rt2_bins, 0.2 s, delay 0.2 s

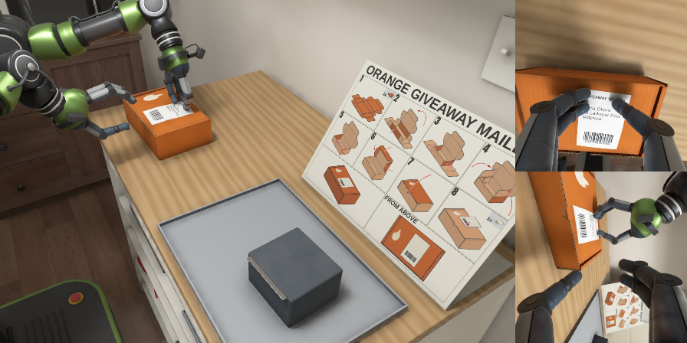R 410 -52 144, 94 4 -34, 34 1 94, 52, tips 0 -36 145, 12 33 146, -12 33 146. L 576 25 90, 5 1 -100, 3 -100 0, 30, tips 0 24 145, 12 -23 147, -12 -24 147. Base. Camera 235 -916 624, 41 67 -62, 85 -52 1

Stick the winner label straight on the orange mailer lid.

0 128 128 128 128 128 128 153 128 128 128 128 128 128 128 128 128 128 128 128 128 128 128 189 128 129 129 128 128 128 128 128 128 128 128 128
